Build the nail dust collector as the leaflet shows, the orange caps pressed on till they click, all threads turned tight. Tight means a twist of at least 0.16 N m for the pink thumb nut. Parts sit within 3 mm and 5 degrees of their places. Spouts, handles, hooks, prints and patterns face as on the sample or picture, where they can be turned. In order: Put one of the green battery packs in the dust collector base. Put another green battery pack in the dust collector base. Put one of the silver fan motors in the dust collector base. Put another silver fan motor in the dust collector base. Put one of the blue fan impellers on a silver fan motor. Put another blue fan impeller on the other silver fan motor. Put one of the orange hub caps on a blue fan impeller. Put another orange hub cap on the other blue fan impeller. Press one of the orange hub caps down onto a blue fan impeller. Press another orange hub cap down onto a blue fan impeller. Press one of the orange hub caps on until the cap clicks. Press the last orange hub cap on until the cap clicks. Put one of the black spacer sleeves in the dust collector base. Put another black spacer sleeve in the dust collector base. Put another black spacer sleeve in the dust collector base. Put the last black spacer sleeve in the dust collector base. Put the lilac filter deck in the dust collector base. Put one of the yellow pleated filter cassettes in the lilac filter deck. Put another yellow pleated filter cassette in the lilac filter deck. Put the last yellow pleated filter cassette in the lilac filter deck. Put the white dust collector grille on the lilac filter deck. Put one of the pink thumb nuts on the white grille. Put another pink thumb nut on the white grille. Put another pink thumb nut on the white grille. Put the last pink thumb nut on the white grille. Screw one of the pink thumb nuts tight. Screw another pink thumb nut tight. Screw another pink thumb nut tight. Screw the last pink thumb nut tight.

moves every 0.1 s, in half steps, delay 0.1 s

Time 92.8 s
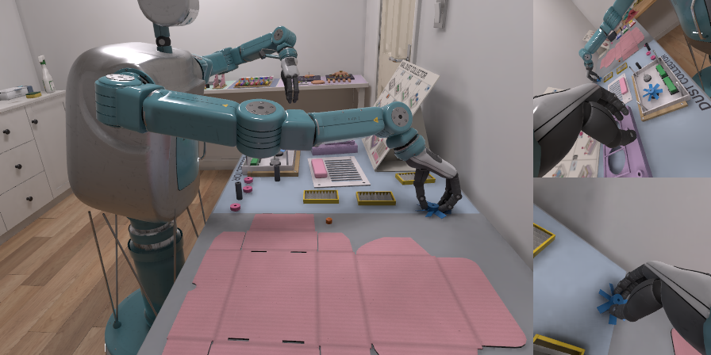C523 R587595440500600500596500471019t515530625i524563626m506565625e493542427 L515558580500600500477500597030t515476624i523430625m506431625e454529638

Rt501510496i499496498m500495498
R500490500t502515495i498493497m500493498
R500464500500498500500t502516495i499492497m500493498
R490440508500492500500t502513496i499493498m500494498
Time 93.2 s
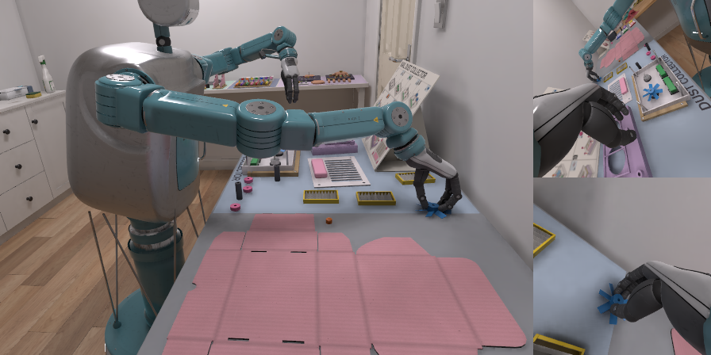C523 R586595440500600500596500471016t515532624i524563625m507565625e493542427 L515558580500600500477500597030t515476624i523430625m506431625e454529638

R472432525500486500500t502510497i499494498m499495498
R452442545500484500500e484480447
R434464563500484500500t501512496e483486449
R423480572499484502500t501514496i499493498m500494498e482498458
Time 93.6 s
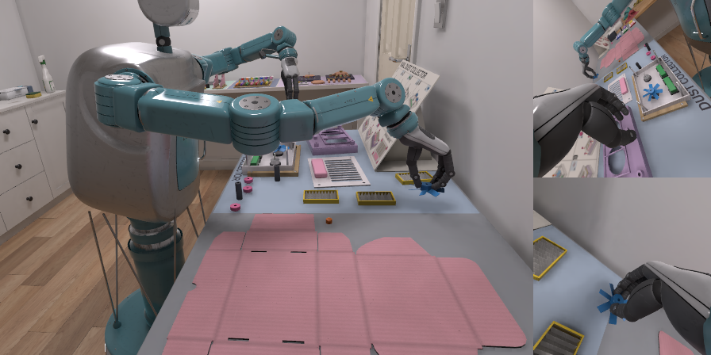C523 R581582445501600500598499479016t515532624i524563625m506564625e491538419 L515558580500600500477500597030t515476624i523430625m506431625e454529638

R420486574501484503500t501515496i499492498e486504470
R420486574501484503500e488502481
R421484576502484501500m500493498e493500489
R421484576502484501500e498498496
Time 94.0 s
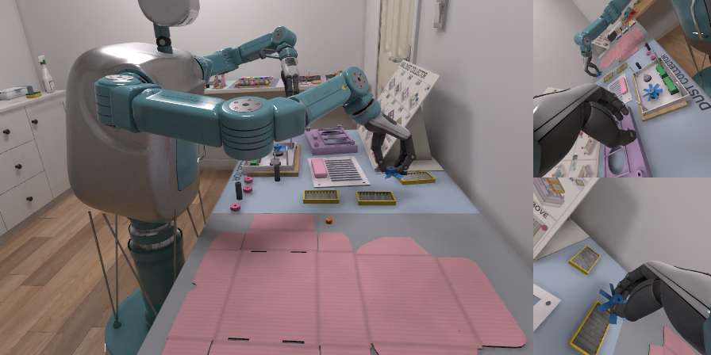C523 R565578460500600500600500491016t515533624i524563625m506565625e487538411 L515558580500600500477500597030t515476624i523430625m506431625e454529638

R421486576501484503500e502498504
R421486576499484502500e507496511
R421484576500484500500e509496515
R422484574502484501500e512496522
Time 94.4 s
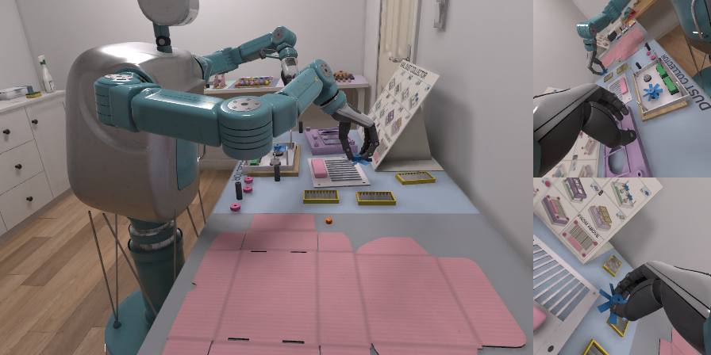C523 R548575476501600500600499502016t515533624i524562625m507565625e488537412 L515558580500600500477500597030t515476624i523430625m506431625e454529638

R421484576501484503500e514494530
R421486576499484502500t501510497i499494498m500495498e516494538
R421484576500484500500e517492544
R422486574502486501500e518492550
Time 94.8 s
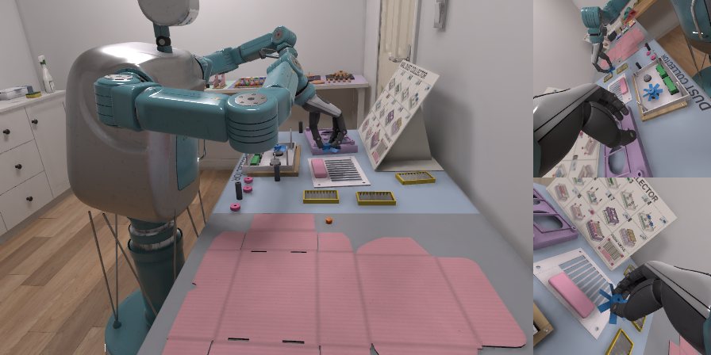C523 R531571492500600500599500514016t515533624i524562625m507565625e490536417 L515558580500600500477500597030t515476624i523430625m506431625e454529638

R423484572501486503500
R422484574499484502500
R422484574500484500500e516474565
R423492572500484500500e513464565
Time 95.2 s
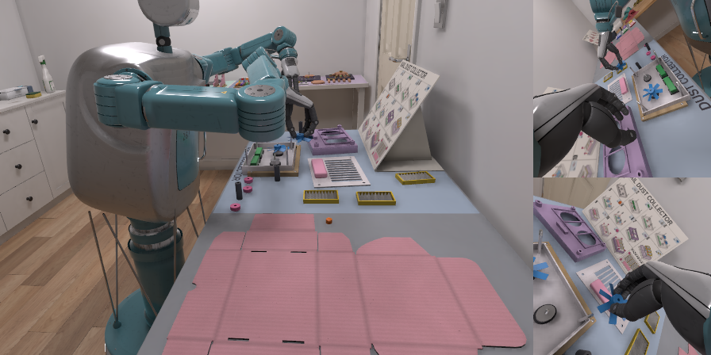C523 R515568507500600500597500525016t515532624i524562625m507565625e494534429 L515558580500600500477500597030t515476624i523430625m506431625e454529638

R427506570502484501500e509478565
R445532553502484501500t501513496i499493498m499494498
R471560527500486500500t501511496i499494498m499495498
R491568506500490500500t501510497
